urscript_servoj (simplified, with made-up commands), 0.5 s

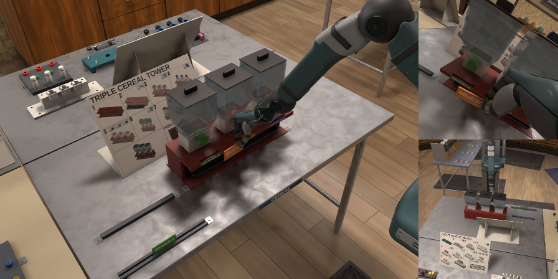R joints -11 48 103 -8 20, 650 141 961, 0 21 -98, 100 -9 -2, 0, tips 15 38 124, 17 53 126, 7 44 63. Torso joints 763. Base. Camera -35 798 1811, 59 -46 -66, -64 -77 -4
servoj([-0.1915, 0.8304, 1.7891, -0.1320, 0.3564])
rq_move(255)
set_thumb([0.015, 0.038, 0.124])
set_index([0.017, 0.053, 0.126])
set_middle([0.007, 0.044, 0.063])
set_torso([0.763])
set_base([0.000, 0.000, 0.0000])

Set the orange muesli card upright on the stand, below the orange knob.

servoj([-0.0435, 0.8226, 1.8047, -0.2956, 0.2131])
set_thumb([0.016, 0.045, 0.122])
set_index([0.018, 0.044, 0.123])
